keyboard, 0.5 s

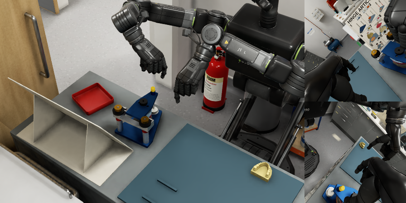R -23 1073 1276, -1 100 -3, 85 0 -53, 43, tips 15 6 124, 16 86 125, 6 44 74, -10 40 66, -21 39 60. L 91 1061 1142, 1 100 -6, 73 3 68, 45, tips 15 -6 126, 15 -88 127, 6 -43 74, -10 -40 65, -21 -39 58. Base. Camera 1293, -2 69 72, 100 2 0

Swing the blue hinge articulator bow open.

R> a8 f49 s15 i4 l2 x11 thumb 0 2 0 index 0 -2 0 middle 0 -1 0 little 0 0 -1 L> d8 f20 w4 k6 e19 l1 z11 thumb 0 8 -2 index 0 -9 0 middle 0 0 1 ring 0 0 1 little 0 0 2
